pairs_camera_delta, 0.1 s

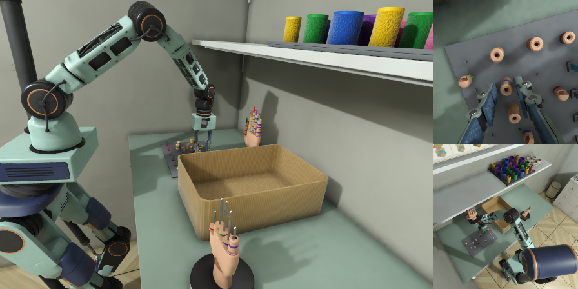R -65 42 1118, -6 92 38, -94 8 -34, 32. Base. Camera 531, 6 -92 -39

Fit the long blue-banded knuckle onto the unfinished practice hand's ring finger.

position x=+0 y=+0 z=+0 grip=-32
